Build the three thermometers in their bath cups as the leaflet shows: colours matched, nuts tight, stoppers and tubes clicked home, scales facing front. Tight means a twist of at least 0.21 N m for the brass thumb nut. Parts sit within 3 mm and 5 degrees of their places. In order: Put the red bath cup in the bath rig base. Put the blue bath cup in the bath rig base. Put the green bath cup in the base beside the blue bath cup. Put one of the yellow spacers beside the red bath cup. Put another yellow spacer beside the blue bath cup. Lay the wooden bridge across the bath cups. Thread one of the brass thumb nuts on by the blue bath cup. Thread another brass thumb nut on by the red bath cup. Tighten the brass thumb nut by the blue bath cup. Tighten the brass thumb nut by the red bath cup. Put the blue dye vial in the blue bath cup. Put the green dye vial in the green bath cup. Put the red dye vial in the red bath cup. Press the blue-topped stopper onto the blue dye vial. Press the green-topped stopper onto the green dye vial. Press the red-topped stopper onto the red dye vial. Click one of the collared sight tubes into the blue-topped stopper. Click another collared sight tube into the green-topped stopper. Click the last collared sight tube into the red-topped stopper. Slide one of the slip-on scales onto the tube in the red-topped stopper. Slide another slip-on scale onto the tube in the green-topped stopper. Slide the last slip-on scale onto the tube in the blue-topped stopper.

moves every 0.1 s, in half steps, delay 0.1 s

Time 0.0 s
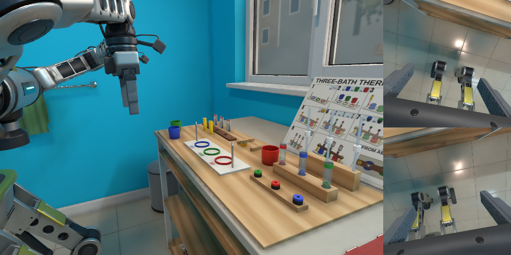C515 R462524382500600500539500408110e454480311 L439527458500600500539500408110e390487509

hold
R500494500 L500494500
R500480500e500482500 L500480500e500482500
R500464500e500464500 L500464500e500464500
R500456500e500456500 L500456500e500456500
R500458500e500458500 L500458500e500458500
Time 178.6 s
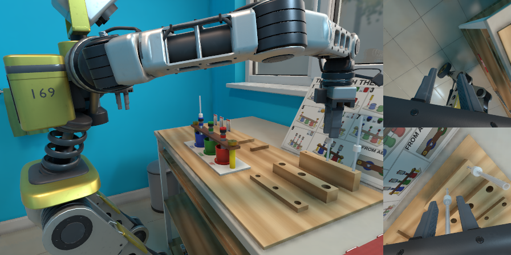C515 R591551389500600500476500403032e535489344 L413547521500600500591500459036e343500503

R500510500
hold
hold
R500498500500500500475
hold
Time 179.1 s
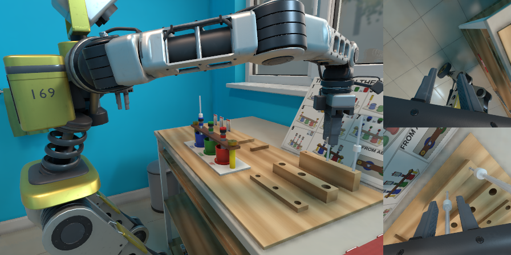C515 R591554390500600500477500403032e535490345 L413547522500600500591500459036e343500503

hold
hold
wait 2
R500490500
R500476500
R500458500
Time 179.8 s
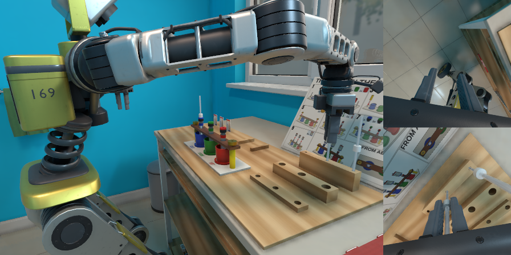C515 R591553390500600500477500403013e535490344 L413547521500600500591500459036e343500503

R500442500
R500432500
R495428503
R472430520
R445438538
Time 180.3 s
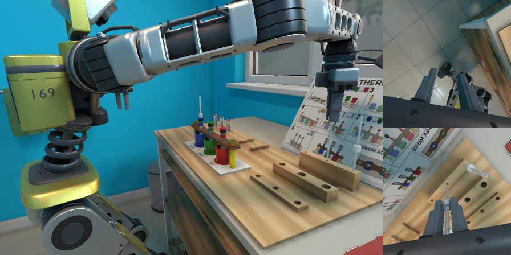C515 R590537390500600500476500403013e534484344 L413547521500600500591500459036e343500503

R425450551
R416462557
R411472560e494476501
R409476562
R409476562
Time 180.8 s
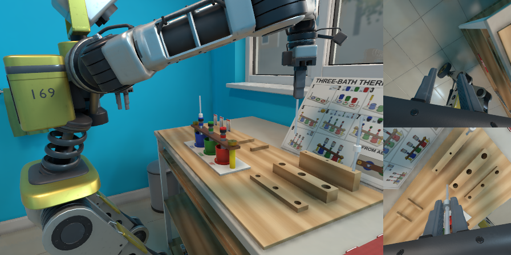C515 R570524403501600500477500403013e532478342 L413547521500600500591500459036e344500503

R409476564
R409478564
R409478562
R411476562e497470544
R411476562e494468548
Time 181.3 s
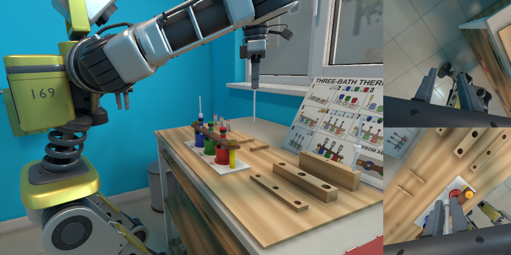C515 R545518420500600500476500403013e532472350 L413547521500600500591500459036e344500503

R409480562e491470555
R411484560e490472557
R421492554e489476553
R438500544
R461508527
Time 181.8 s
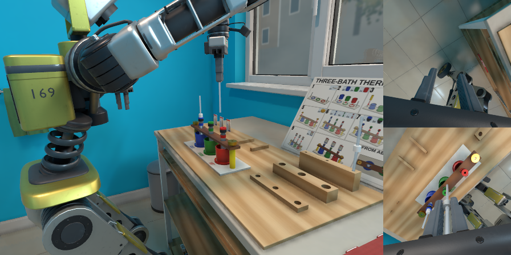C515 R521513436500600500476500403013e529464365 L413547522500600500591500459036e344500503

R477512515
R491510506
hold
hold
R500500500
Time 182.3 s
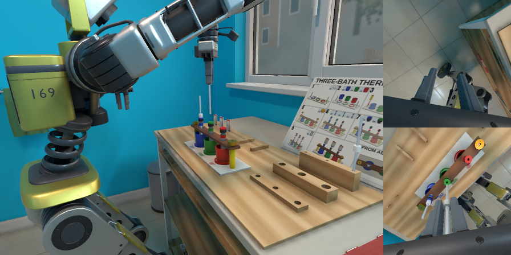C515 R515515440500600500476500403013e529464370 L413547521500600500591500459036e343500503

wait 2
R500508500
R500518500
R502532500
R502540500
R500534500
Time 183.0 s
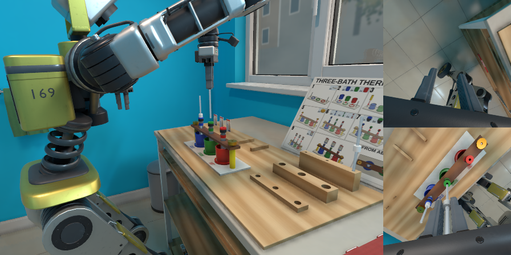C515 R515520440500600500476500403013e530465370 L413547521500600500591500459036e344500503

R500520500
R500508500
hold
hold
R500516502
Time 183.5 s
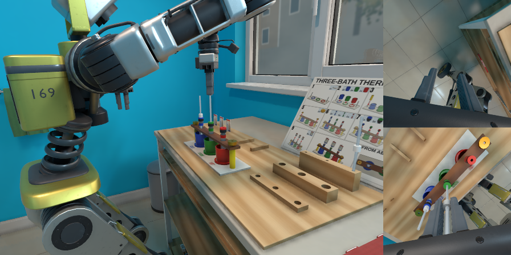C515 R516524440500600500476500403013e531468370 L413547521500600500591500459036e343500503

R500534502
R500556500
R500568500e509524504
R500572500e508524507
R500566500
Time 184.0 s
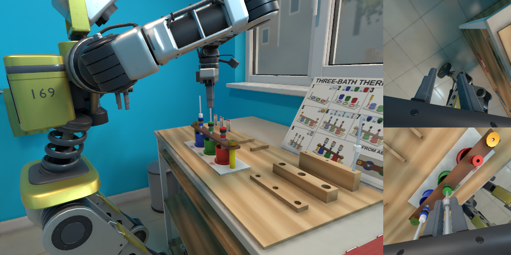C515 R516537441500600500476500403013e532472371 L413547521500600500591500459036e343500503

R500550500
R500534500
R500524500
R500520500
R500518500
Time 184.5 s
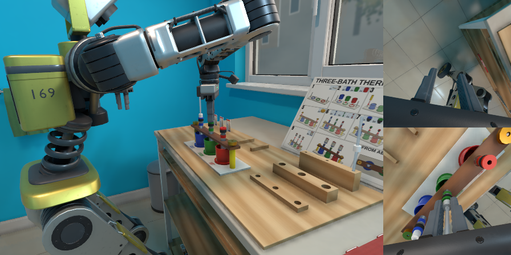C515 R516548441500600500476500403013e534477373 L413547521500600500591500459036e343500503

R500524498
hold
hold
R501512496
R501504496
R500502498
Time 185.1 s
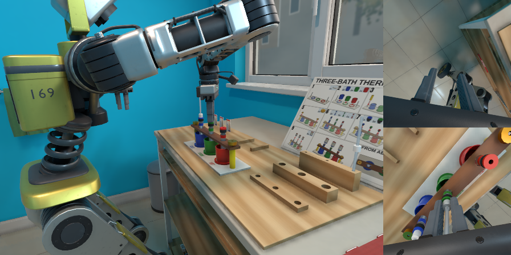C515 R515548441500600500476500403013e534478373 L413547521500600500591500459036e343500503

R500502498500500500515
hold
hold
hold
R500496502
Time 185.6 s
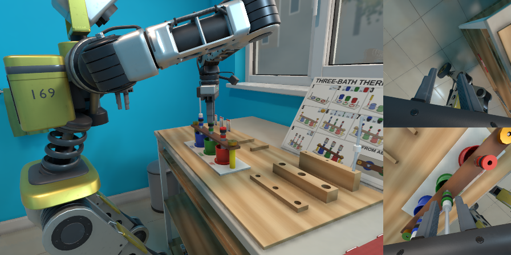C515 R515548441500600500476500403028e534478372 L413547521500600500591500459036e343501503

R500486502
R500470500
R500450498
R500432500
R500418500e488462492
